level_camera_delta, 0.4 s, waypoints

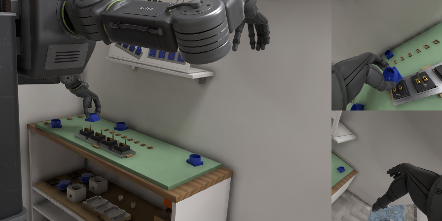R 214 94 1028, 0 100 0, 68 0 73, 81, tips 13 -10 103, 18 89 104, 3 90 105, -11 90 102, -24 88 86. L -268 439 1499, 11 99 -8, -53 -1 -85, 35, tips 13 -15 105, 20 -63 106, 5 -62 105, -8 -35 48, -18 -34 43. Base. Camera 550, 2 26 97, 100 -6 0

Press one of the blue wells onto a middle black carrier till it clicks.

R500500500 L530502444494525489486t501488498i499505499m500505499r500500500l500501500 B500500500
